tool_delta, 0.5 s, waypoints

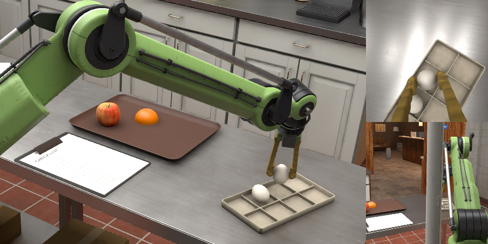R 315 794 1400, 5 95 31, 99 0 -14, 41. Camera 867, 3 43 90, 100 -7 0

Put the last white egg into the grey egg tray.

R491500527500500500495
